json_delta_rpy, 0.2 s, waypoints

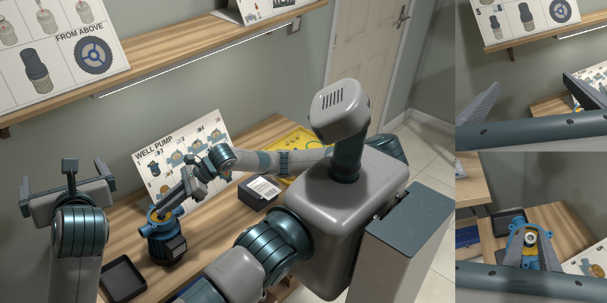R 532 202 1012, 37 69 -62, 88 -47 0, 25. L 411 480 1396, 92 -26 -28, -28 -96 -3, 128. Base. Camera -288 668 1939, 58 -54 -61, -68 -73 -1

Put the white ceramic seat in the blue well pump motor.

{"right": {"position": {"x": -0.4, "y": -0.5, "z": -6.1}, "grip": 0.17}, "left": {"position": {"x": 0.0, "y": 0.2, "z": -0.1}, "rotation": {"roll": 0.1, "pitch": -0.1, "yaw": 0.0}}, "base": {"forward": 0.0, "left": -0.1, "turn_left": 0.0}}
